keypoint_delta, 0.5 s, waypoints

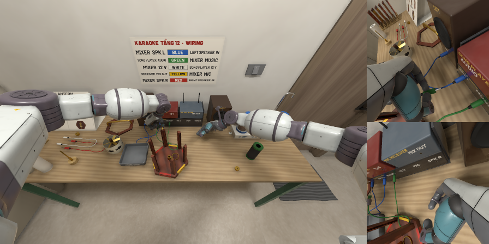R 93 640 513, -82 40 -42, 0 71 70, 15, tips 24 33 133, 26 83 135, 9 54 93. L -174 633 570, 25 97 7, 97 -25 1, 0, tips 25 -44 132, 27 -69 135, 9 -55 80. Base. Head 0 45. Camera 743, 0 71 71, 100 0 0

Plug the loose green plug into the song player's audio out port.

R500500500500503503500497497t500500500i500500500m500500500 L502496555498500509499500502t502486493i503514492m500500500 B500500500 E500500
